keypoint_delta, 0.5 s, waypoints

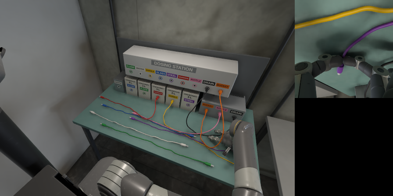R 477 823 492, 23 94 24, -62 -5 79, 0, tips 0 -14 157, 30 123 159, 0 7 160, -30 119 162. Base. Camera 1648, -1 65 76, 100 2 0

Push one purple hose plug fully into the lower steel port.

R500501500505500495499500503t500519487i500491507m500469476r500485510 B501500500
